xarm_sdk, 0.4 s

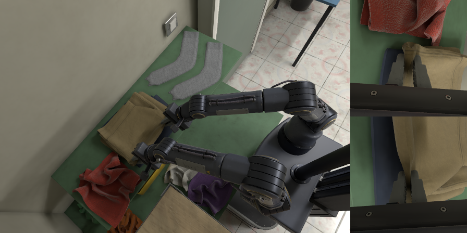R 562 193 1168, 55 35 -76, 81 0 59, 7. L 561 386 1168, 55 34 -76, 81 0 58, 13. Base. Camera 242 409 2070, 31 -27 -91, -80 -59 -10
right.set_servo_cartesian([561.7, 193.3, 1168.5, 142.2, -16.1, 102.4])
right.set_gripper_position(55)
left.set_servo_cartesian([560.5, 385.8, 1167.9, 142.5, -16.1, 101.9])
left.set_gripper_position(99)
base.move(0.0, 0.0, 0.0)

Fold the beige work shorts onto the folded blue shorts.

right.set_servo_cartesian([561.5, 193.0, 1168.7, 142.4, -16.1, 102.3])
right.set_gripper_position(171)
left.set_servo_cartesian([560.6, 385.3, 1168.5, 142.5, -16.1, 101.9])
left.set_gripper_position(97)
